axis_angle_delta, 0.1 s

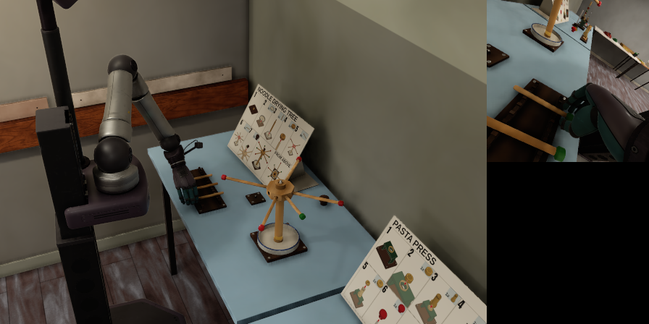R 340 180 794, 14 -6 -99, 8 -99 7, 19, tips 15 30 124, 21 64 125, 4 64 125, -13 64 122, -28 66 109. Base. Camera 14 -1545 2115, 24 80 -55, 96 -30 0

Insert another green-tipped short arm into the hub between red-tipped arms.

position: 0.0 0.0 -0.2; rotation: 0.82 0.45 -0.35 0.1; gripper: 1.9; thumb: 0.0 0.0 0.0; index: 0.0 0.0 0.0; middle: 0.0 0.0 0.0; little: 0.0 0.0 0.0
base: 0.0 0.0 0.0
